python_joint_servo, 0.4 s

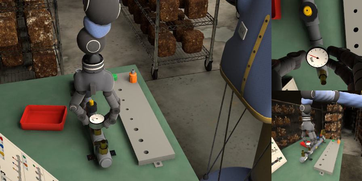R joints 111 9 -101 97 -79 20 12, 707 138 93, 0 2 -100, -97 23 0, 41, tips 0 -33 176, 15 31 178, -15 30 178. Torso joints 572. Camera 832 1075 862, -21 -79 -58, -97 25 1
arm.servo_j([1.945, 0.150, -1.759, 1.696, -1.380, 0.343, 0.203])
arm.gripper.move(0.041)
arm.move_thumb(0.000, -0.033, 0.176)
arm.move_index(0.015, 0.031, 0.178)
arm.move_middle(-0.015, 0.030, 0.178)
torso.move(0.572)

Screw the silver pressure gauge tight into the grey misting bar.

arm.servo_j([1.943, 0.153, -1.755, 1.701, -1.389, 0.336, 0.918])
arm.gripper.move(0.026)
arm.move_thumb(0.000, -0.019, 0.173)
arm.move_index(0.015, 0.021, 0.176)
arm.move_middle(-0.015, 0.021, 0.176)
